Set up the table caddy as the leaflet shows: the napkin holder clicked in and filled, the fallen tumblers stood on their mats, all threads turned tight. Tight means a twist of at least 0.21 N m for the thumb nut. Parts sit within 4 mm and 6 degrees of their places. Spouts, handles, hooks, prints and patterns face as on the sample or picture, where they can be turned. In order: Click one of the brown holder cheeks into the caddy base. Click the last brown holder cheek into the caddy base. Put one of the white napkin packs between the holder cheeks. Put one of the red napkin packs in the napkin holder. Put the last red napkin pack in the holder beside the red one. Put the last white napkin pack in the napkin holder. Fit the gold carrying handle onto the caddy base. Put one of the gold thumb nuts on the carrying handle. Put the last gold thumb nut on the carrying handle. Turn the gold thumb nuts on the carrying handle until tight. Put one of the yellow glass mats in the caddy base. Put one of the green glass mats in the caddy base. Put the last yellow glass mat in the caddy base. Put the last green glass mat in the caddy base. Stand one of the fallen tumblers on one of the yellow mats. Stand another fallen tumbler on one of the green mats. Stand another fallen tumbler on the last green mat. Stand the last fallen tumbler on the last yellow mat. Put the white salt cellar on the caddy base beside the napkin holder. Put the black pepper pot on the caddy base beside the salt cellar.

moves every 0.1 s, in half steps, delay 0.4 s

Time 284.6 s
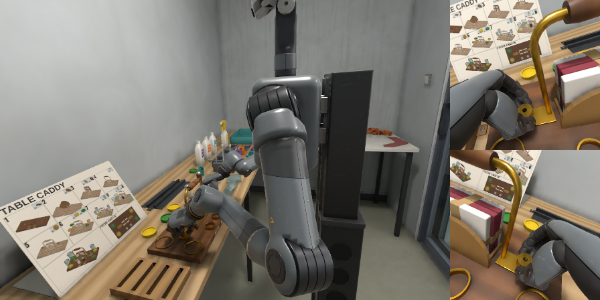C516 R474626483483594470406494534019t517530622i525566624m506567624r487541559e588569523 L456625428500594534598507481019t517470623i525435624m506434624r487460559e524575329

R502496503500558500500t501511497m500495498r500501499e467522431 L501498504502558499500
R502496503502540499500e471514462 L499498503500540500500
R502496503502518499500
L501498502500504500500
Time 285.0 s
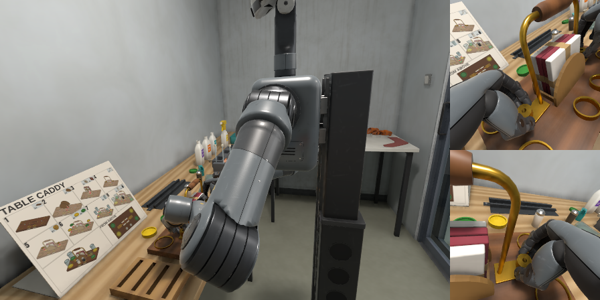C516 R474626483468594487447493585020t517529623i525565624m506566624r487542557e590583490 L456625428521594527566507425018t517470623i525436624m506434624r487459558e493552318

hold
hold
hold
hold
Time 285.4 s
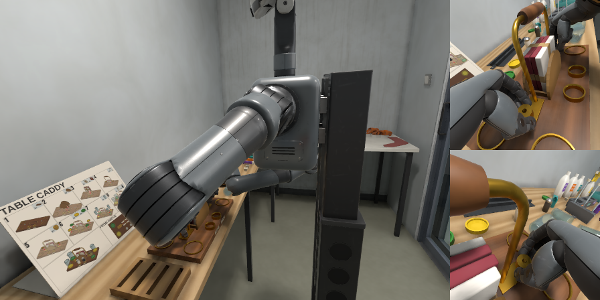C516 R474626483466594498474493596020t517528623i525565624m506565624r486543556e585586480 L455625428528594520542507410018t518471623i525436624m506435624r487458557e478539322

L502498503
L503498505
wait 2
R502498503t501509498i500497500m500497499 Lt500492498i500503499m500503499r500499500
R501498502500494500500t500503500i500499500m500499500 L502498503500494500500t500498500i500501500m500501500r500499500
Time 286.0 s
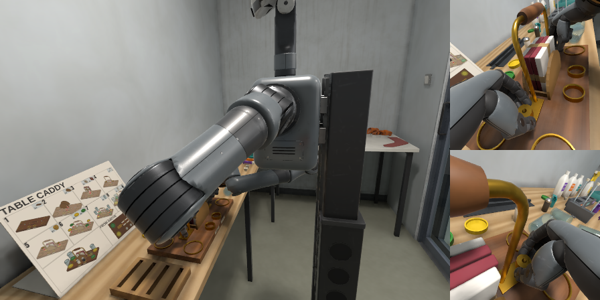C516 R474625483466594498474493596020t517528623i525565624m506565624r486543556e585586480 L455625428528594520542507410018t518471623i525436624m506435624r487458557e477539322

R499498503500474500500t500499500i500501500m500501500 L502500503500476500500t500501500i500499500m500499500r500501500
R501498504498454501500t500499500i500502500m500502500 L504500502500456500500t500501500i500498500m500498500r500501500
R503498505498440501500t500499500i500502500m500502500e533474591 L506500501500440500500t500501500i500497500m500498500
R503500505500430500500t500499500i500502500m500503500 L504498499500428500500t501501500i500497500m500497500
R500500507500422500500m500502500 L503500498500420500500t501503500i500497500m500497500
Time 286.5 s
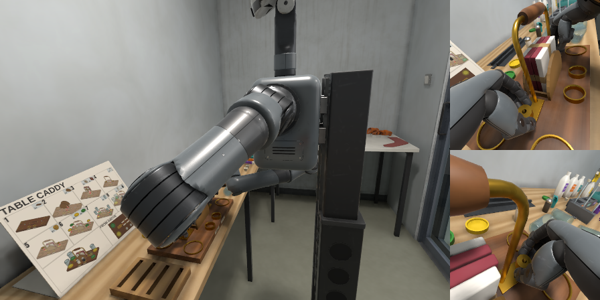C516 R474625483466594497471493595021t517527623i525565624m506565624r486543556e585586481 L455625428527594521545507411020t517472624i525436624m506434624r486457557e478540322

R499500506498410501500e494430654 L502502496498408501500t500502500
R498500501498396501500 L502502496498396501500
R497500502498396501500 L502500496498396501500t500501500i500498500r500501503e655586627
R498498504497406499500 L504500499497406502500t500501500r500501505
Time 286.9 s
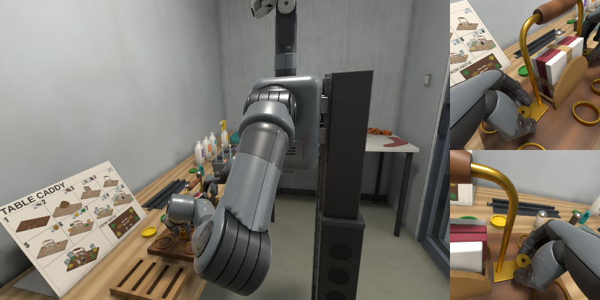C516 R474625484471594482432493573026t517525624i525568624m506568624r486543556e591581498 L456625429517594531579506439025t517474624i525433624m506431624r487458557e500559319

R497500507499418498500t500503500i500502500m500501500r500498510e393378612 L503500501497414502500t500497500i500501500r500501509e574538619
R497498507499432498500t500502500i500501500m500500501e403398574 L503500501498430501500t499495500i500503500
R498498504500446500500t500506499i500498500m500497500r500499507 L503500501500444500500i500503500e516516574
R499498503500454500500t501510498i500495500m500495499r500500499e415426532 L503500501500452500500t500497500i500504500e491514550
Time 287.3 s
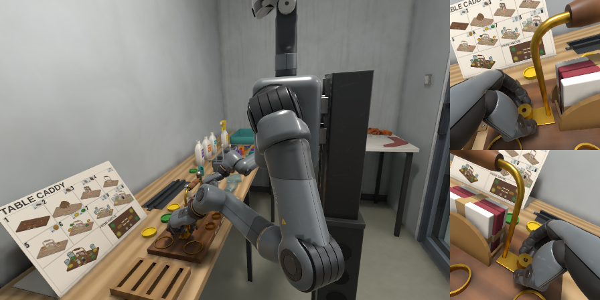C516 R474626484490594467401493510027t517525624i525568624m506569624r486543556e584563531 L456625429492594534600506505029t517476624i526431624m506429624r487459559e535580337

R499498506500464500500t500502500i500499500m500499500r500500501 L504500502500462500500i500499500m500501500e477512530
R499498503499484498500t500499500m500499500 L503500501497484499500t501495498i500502499m500503499r500500499
R501498502499508498500t499503499i500498499m500496499r500500501 L502500499499508498500t501491498i500504499m500505499r500500497
R505498497500530500500t500510497i500495499m500494498r500500497 L501498497500530500500t501491497i500505499m500505498
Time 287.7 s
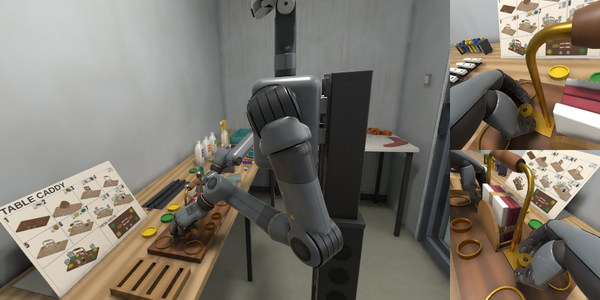C516 R474626484506594466407493464023t517529623i525568624m506568625r487541565e563542549 L456625429477594526586507551024t517472624i525432624m506429624r487460566e546586357

R505498497500542500500t500511497i500494499 L501498494501544502500t500494498m500503499r500500497e483486432
R504498499500550500500m500494498r500500497e586572463 L499498496501550502500t500494498m500504499r500500497
R502498496500562500500t502509498m500493498r500500497e593586441 L498498497502562499500t500492498i500505499r500500497
R502498496501576502500 L496498498502578499500t500491498i500506499m500505499r500500497
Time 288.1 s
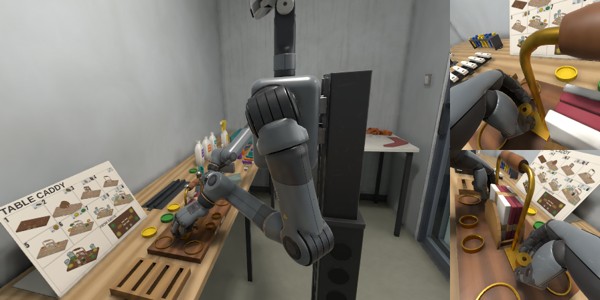C516 R473625484509594466409494459022t517529623i525568624m506567625r487541566e556536551 L456625429476594524583507556020t517469623i525433624m506431624r487460565e542588360

R503498498501590502500t502510498i500495499m500493498r500500497e609624362 L496498498501590502500t500490497r500500497e415440386
R503498498501602502500 L494498499501600502500m500505499
R502498499501604502500r500501497e556604313 L494498502502600499500m500506499r500499498e348396403
R500498500500594500500 L494498502503592498500
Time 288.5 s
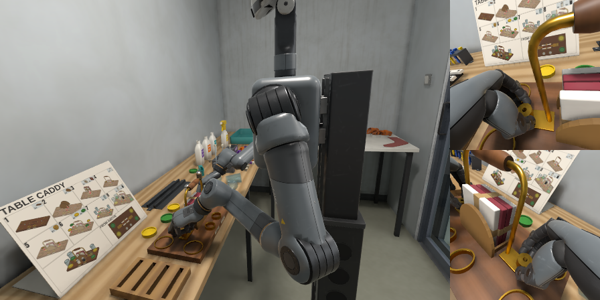C516 R474626484495594466400494498020t516530623i525567624m506567625r487541561e574552543 L456625429488594532598506518019t518469623i525434624m506432624r487460561e537584344

R500498500500582500500 L495498503502582499500
R500498500501572502500t502512497r500501499 L496498505502572499500t501490497r500499499e370398494
R500498500503562501500e468526408 L496498505502562499500e389412515
R500498500502554499500t501510497i500497499m500496498e460520442 L496498505502554499500t500491498i500503499m500503499
